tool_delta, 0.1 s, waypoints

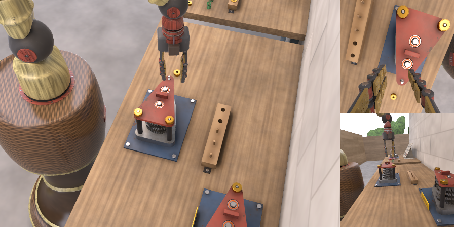R 10 969 874, 1 100 -1, -100 1 -5, 46. Camera 2018, 0 80 59, 100 0 0

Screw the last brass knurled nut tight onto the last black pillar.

R401486527500498452500
